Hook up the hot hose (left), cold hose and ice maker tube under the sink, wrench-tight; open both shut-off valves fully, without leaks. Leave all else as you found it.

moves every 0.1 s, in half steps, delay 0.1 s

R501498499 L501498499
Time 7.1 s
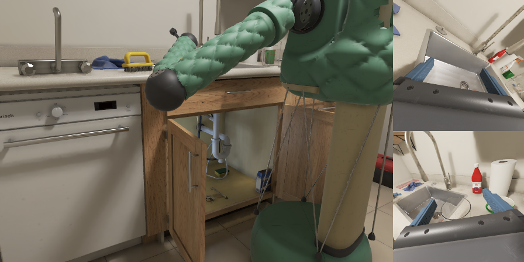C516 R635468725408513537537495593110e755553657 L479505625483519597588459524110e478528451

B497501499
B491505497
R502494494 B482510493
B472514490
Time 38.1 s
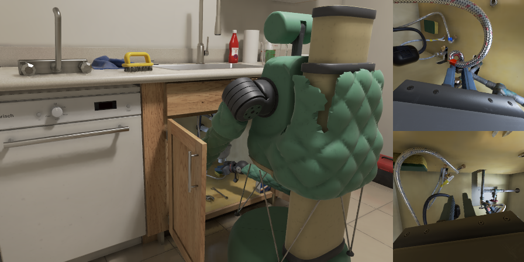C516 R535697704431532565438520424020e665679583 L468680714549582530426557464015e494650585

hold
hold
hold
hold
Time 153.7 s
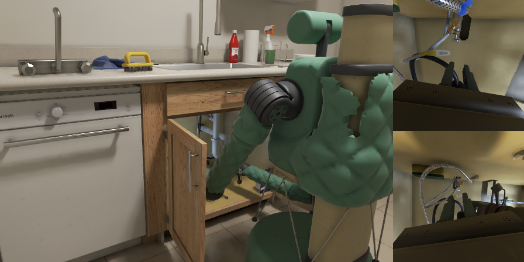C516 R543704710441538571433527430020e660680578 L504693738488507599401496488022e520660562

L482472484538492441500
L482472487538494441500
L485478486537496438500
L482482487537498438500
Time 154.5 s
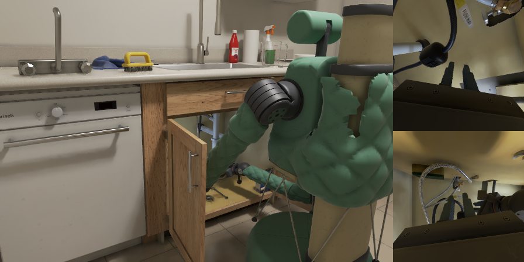C516 R543704710441538571433527430020e660680577 L496687732472473592437578504022e507652565

L496504479532510435500e520504510
L500508477530510434500e519508504
L503512476529512436500
L506516471527514437500
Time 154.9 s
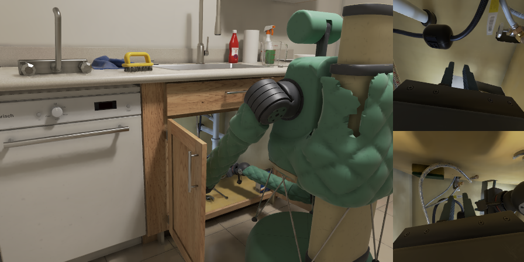C516 R543704710441538571433527430020e660680577 L496689727464467587480594527022e510653565

L509518470523514439500
L506510478515508460500
hold
L501498498501500498500
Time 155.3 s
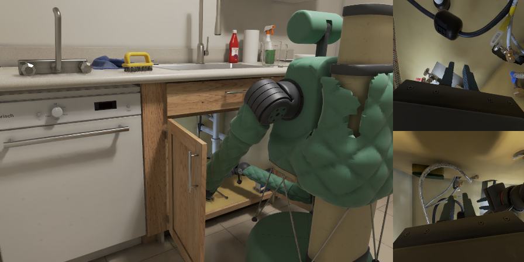C516 R543704710441538571433527430020e660680578 L497693722459469586515590540022e511656561

hold
L502498497502500497504
L508508484509506473500
L518520466515512448507e501516468
L526528453516516435500
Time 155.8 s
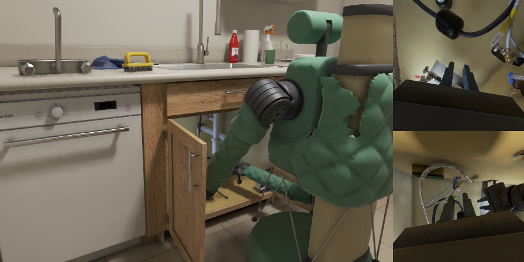C516 R543704710441538571433527430020e660680578 L498693721458469586523588542023e512657560

L535530446514516431503
L543534437509514431500
L552534429505510430503e517538414
L560536420501506433500e523538404
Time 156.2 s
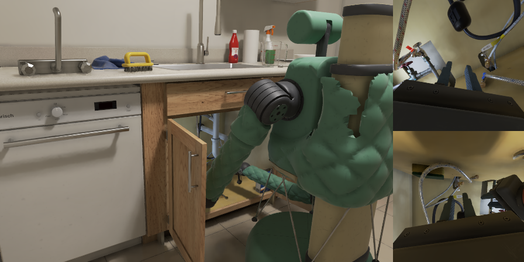C516 R543704710441538571434527430020e660680578 L505700711456482588564562545032e513663546

L567534416497504435500e533538403
L570532414492500444500e543536405
L570528411488496451500e547532407
L573524411486492457500e550528413
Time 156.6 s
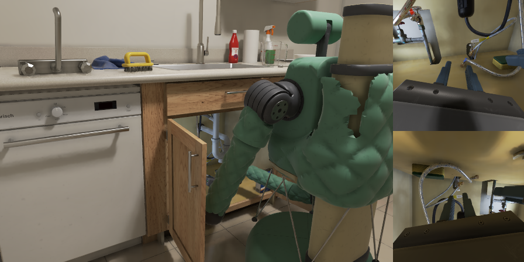C516 R543704710441538571434527430020e660680578 L518708694455505589587527542035e519671526

L572520412485490463500e549522422
L572518412484486469500e551518430
L569516413483484474500e552516438
L558512427485486479500
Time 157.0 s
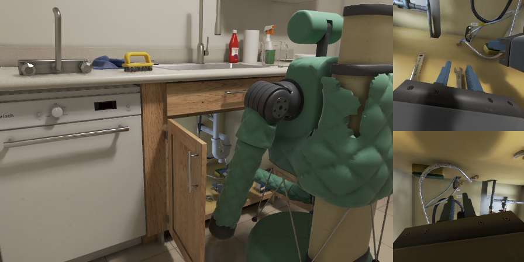C516 R543704710441538571434527430020e660680578 L533713675454528584588506547035e529676508

L541506448488490486500
L523502470493494491500
L510500487
hold
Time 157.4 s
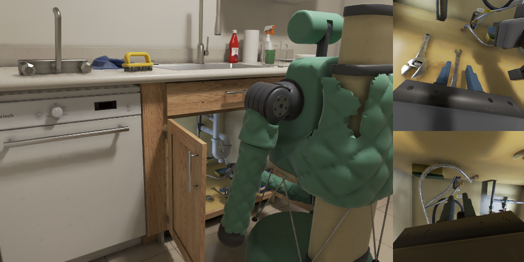C516 R543704710441538571434527430020e660680578 L543715663452540578585500553035e537678500

hold
hold
L494510510
L489524519
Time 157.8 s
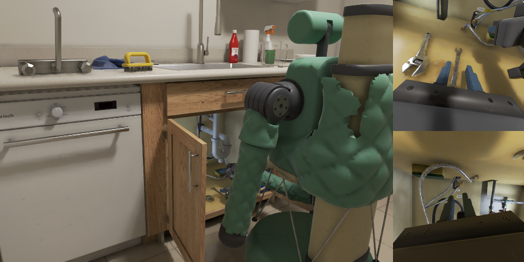C516 R543704710441538571433527430020e660680578 L543715663452541577585500553035e537678500

L486530520500502500500
L489530514e491498518
L493524508
L498514503
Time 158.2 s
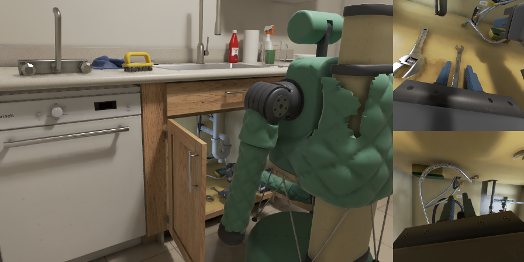C516 R543704710441538571433527430020e660680578 L541722667452540578585500552035e537678503

L500506500
L500500500
L500498500500500500465
hold
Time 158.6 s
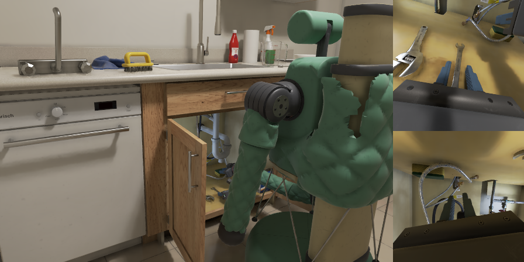C516 R543704710441538571433527430020e660680578 L540724667452541578585500552035e537678504

hold
hold
hold
hold
L497476501
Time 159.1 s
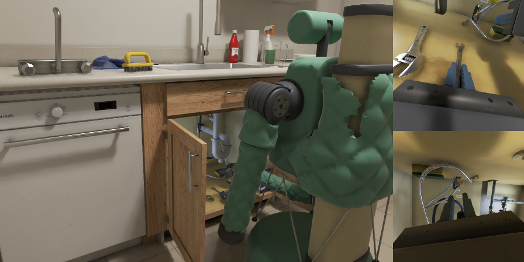C516 R543704710441538571433527430020e660680578 L541723667452541578585500552012e537678504

L491454507502500497500
L473442526513502487500e471494506
L452444546522504478500e458490515
L437448558529506475500e459490522
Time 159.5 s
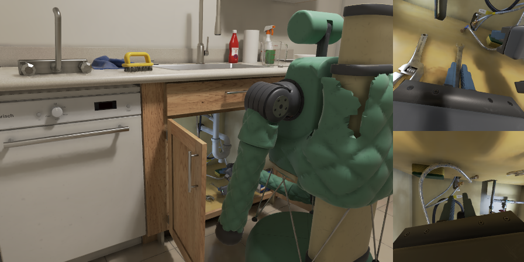C516 R543704710441538571433527430020e660680578 L537715670455539580585492551012e534678504

L432450562531506476500
L432456562528506484500
L432460566528506491500
L433466572527508502500
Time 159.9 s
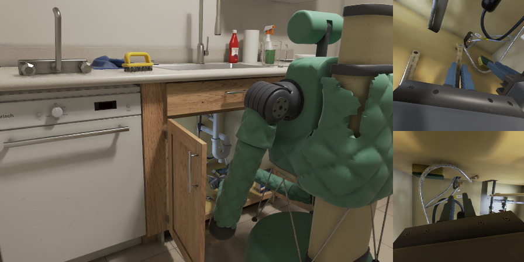C516 R543704710441538571433527430020e660680578 L522706683464527589585470544012e528676509

L436476571523510512500e514498558
L444484569516512524500e497490563
L449492570511516532500e476482567
L462500563502522539500
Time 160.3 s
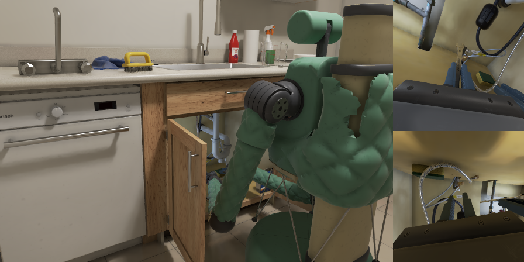C516 R543704710441538571433527430020e660680578 L510702698469510595591474532012e528675521

L469506556495524544500
L474508547488526547500
L482512538484526546500
L490510529481524540500
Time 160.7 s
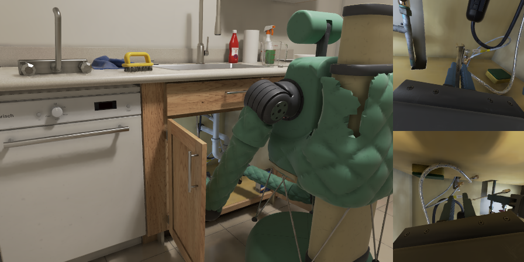C516 R543704710441538571433527430020e660680578 L503704709484508598599505516012e515668533

L495504523482520534500e530506523
L501500517483516527500e594530519
L500502512482516526500e618534525
L499506506478518529500e597522528
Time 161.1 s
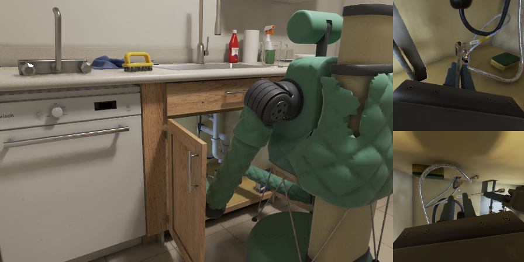C516 R543704710441538571433527430020e660680578 L502706714495518598596529499012e519669538

L499504506474518531500
L502498504470518534500
L503490499468520534500
L503484490463522534500e484490518
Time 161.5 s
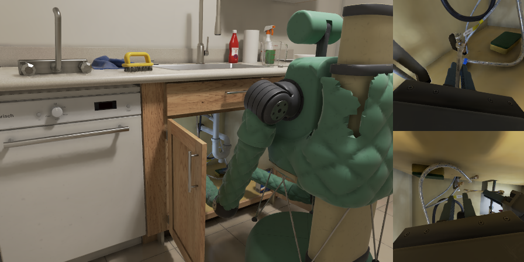C516 R543704710441538571434527430020e660680578 L502707715502537593585547479012e534672543

L504478493463522531500
L503482511470518522500
L501488529482514510500
L500494531491510504500
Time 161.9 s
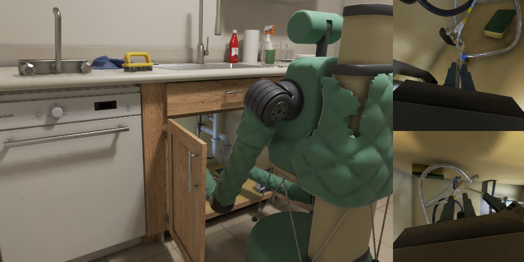C516 R543704710441538571433527430020e660680578 L503704716506558581571555456012e530669548

L499494521
L501496510
L500494504
hold
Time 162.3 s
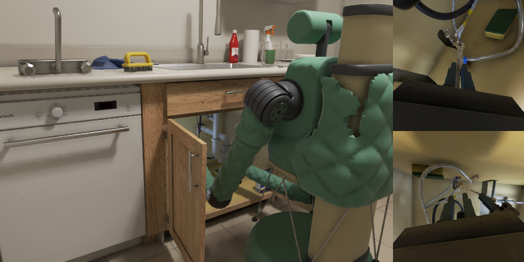C516 R543704710441538571433527430020e660680578 L503704720508560579569554452012e527666554

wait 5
L503498499
hold
L501496498
hold
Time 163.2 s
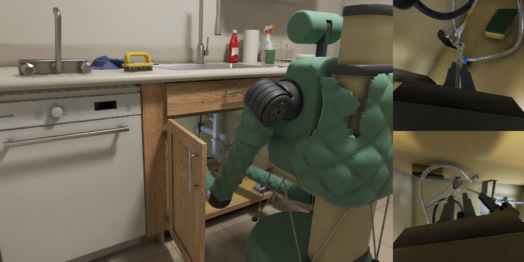C516 R543704710441538571433527430020e660680578 L503704720508560579569554452012e527666554

hold
L501498505
L502500513500502500500
L501498517
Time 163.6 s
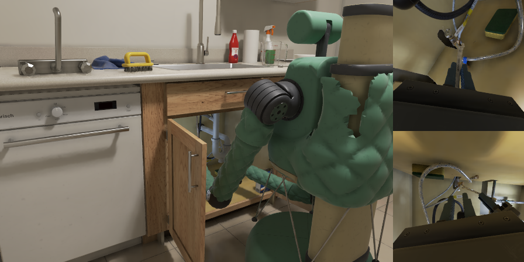C516 R543704710441538571433527430020e660680578 L503704720508560579569554452012e527666554

L499496513
L502496508
L507500504
L504498505498502499500
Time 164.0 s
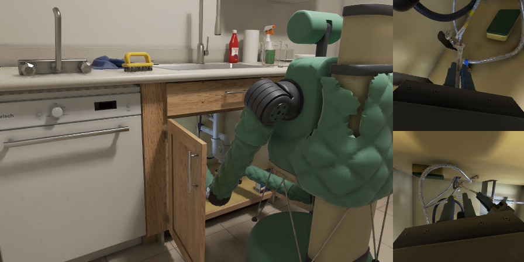C516 R543704710441538571433527430020e660680578 L503705723509561579569554451012e527664557

L495492509496506500500
L498494508498502499500
L510504499507492500500
L514506497509490501500
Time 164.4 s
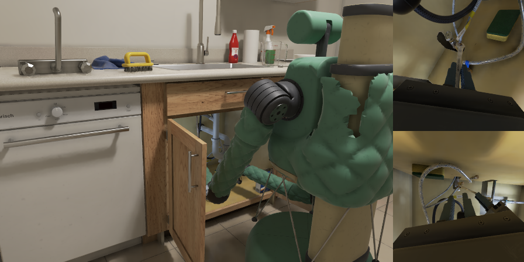C516 R543704710441538571433527430020e660680578 L503704724510562578568553449012e526663559

L503498502502500501500
L496492507496506500500
hold
hold
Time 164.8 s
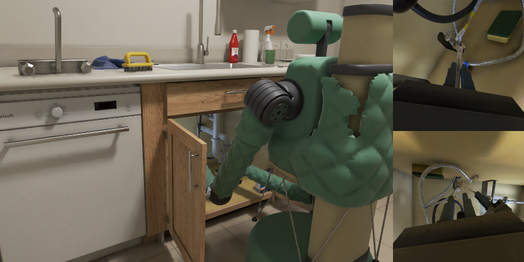C516 R543704710441538571433527430020e660680578 L504705725508560579569554452012e528664559

hold
hold
L501498498502498501500
L503498502e499498502
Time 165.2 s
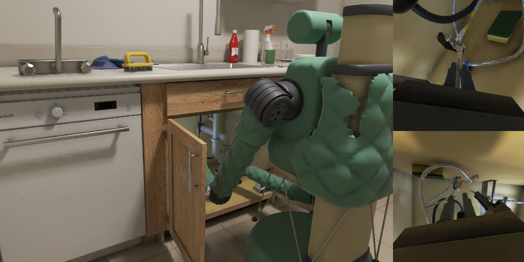C516 R543704710441538571433527430020e660680578 L504705725508560579569554452012e528664559

L503498507
L498496511498504499500
L494492510491512499500
L490488513487518499500
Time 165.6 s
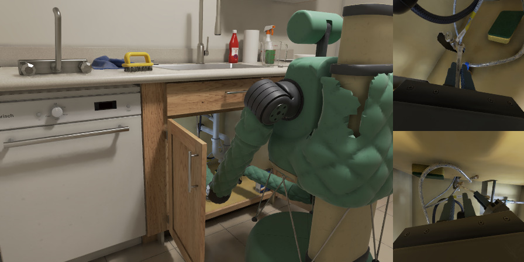C516 R543704710441538571434527430020e660680578 L503705726509561579569553451012e527663560

L485486517482522499500
L484486518480526498500
L484484523478528498500
L486482524478528498500
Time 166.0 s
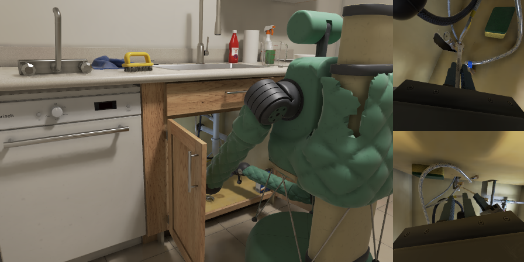C516 R543704710441538571434527430020e660680578 L500703729522571567560544433012e518655568

L489482526478528498500
L489484526478528498500
L490486529478528498500
L492486528480528498500
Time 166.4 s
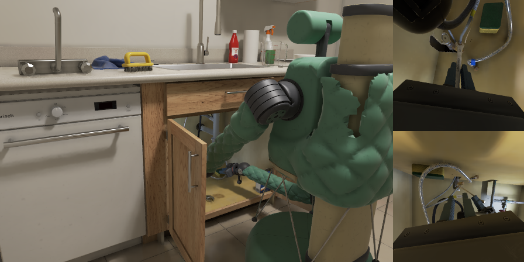C516 R543704710441538571433527430020e660680577 L497701733535580549545531416013e511641584

L494488525483526497500
L497488521484524495500
L502490513490514497500
hold
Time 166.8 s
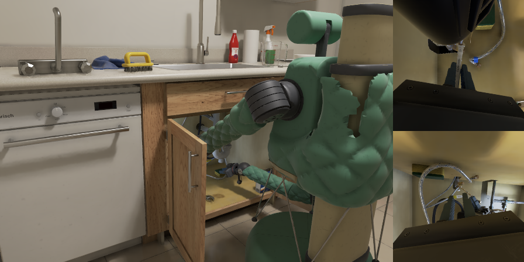C516 R543704710441538571433527430020e660680577 L494700738543585532531519407013e511619604

hold
hold
L505496491507494500500
L509498485512486500500
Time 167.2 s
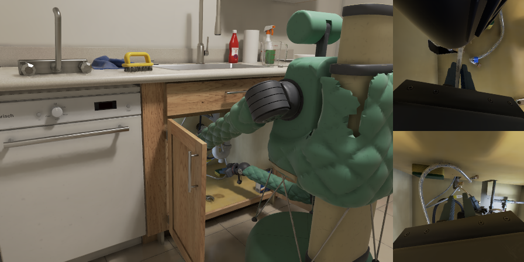C516 R543704710441538571433527430020e660680577 L495699738542585531530519407012e511614608

L506498483511488497500
L503492488
L495488490
L488486486
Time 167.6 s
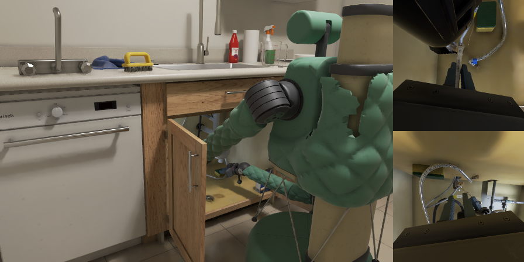C516 R544704710441538571433527430020e661680577 L496699736540583539537524410012e510628596

L486486485
L489486487
L491490488
L496494488
